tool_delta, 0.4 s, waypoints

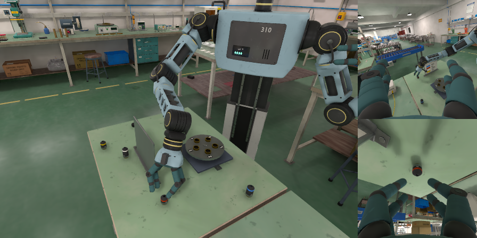R -39 522 442, -19 88 -44, 92 0 -40, 40, tips 19 -29 131, 19 28 131, -19 28 131, -19 -28 131. L 452 120 513, -100 7 -2, -1 16 99, 112, tips 19 66 131, 19 -66 131, -19 -66 131, -19 66 131. Base. Camera 596, 1 51 86, 100 -2 0

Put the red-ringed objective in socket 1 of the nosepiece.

R508500528500499500492t500505499i500495499m500495500r500506499 L500500500500500500500 B500500500
